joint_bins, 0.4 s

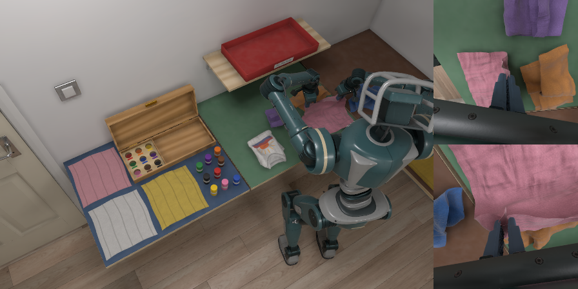R joints 80 38 -91 99 72 -76 51, 507 -140 119, 21 5 -98, -20 98 1, 9. L joints 104 21 -119 91 -72 60 148, 474 55 137, -2 -13 -99, 100 -7 -1, 2. Torso joints 373. Base. Camera -598 735 1570, 53 -10 -84, -17 -99 2

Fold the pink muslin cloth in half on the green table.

126 130 127 132 126 129 130 10 128 127 126 132 125 124 134 1 128 128 128 128
